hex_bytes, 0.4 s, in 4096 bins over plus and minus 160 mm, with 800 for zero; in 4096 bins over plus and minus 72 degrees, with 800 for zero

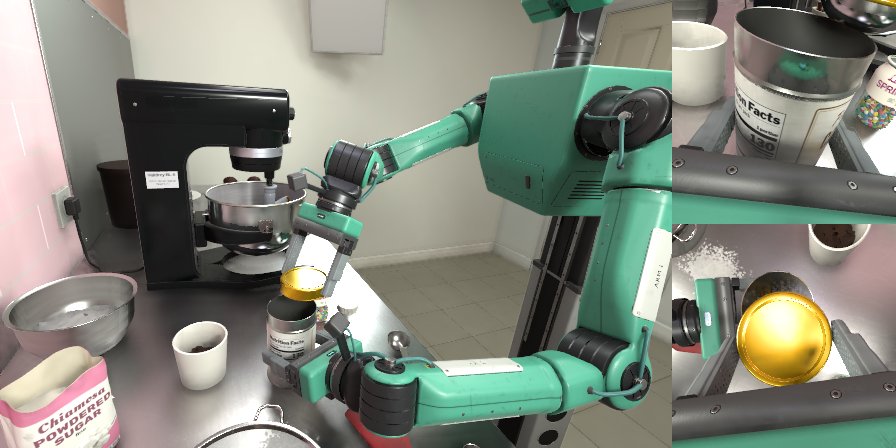R -34 282 515, -31 89 -34, -75 -1 67, 88. L -57 398 485, -69 21 69, 71 0 70, 82. Camera 454, 2 33 94, 100 -5 0

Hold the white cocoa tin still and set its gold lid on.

8947E488C80080080049980080080180080080058A
